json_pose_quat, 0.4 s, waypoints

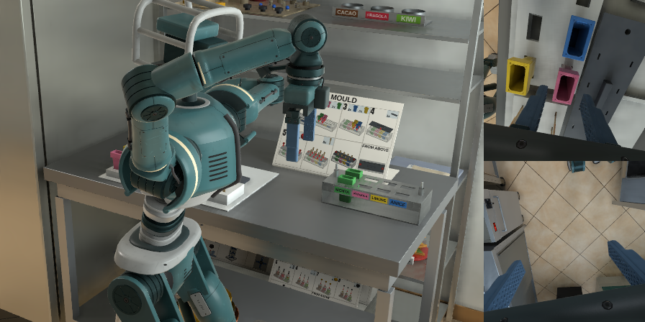R 387 -294 492, 0 0 -100, 0 100 0, 110. L -223 498 126, 0 0 -100, 17 99 0, 44. Base. Camera 680 -1477 930, -30 88 -36, 94 33 2
{"right": {"position": [0.387, -0.294, 0.492], "rotation": [0.000, 0.000, -1.000, -0.001], "gripper": 0.110}, "left": {"position": [-0.223, 0.498, 0.126], "rotation": [0.002, 0.084, 0.996, 0.000], "gripper": 0.044}, "base": [0.000, 0.000, 0.000]}

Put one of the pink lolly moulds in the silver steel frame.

{"left": {"position": [-0.222, 0.500, 0.088]}}
